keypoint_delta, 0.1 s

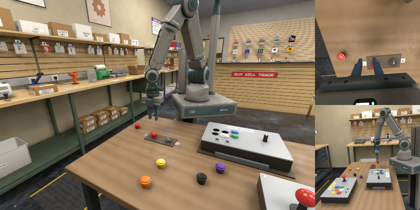R -30 301 711, 0 100 -1, 88 -1 -47, 30. Base. Camera 391, -1 31 95, 100 2 0

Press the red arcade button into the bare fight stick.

R452506527499500500499500500 B500500500
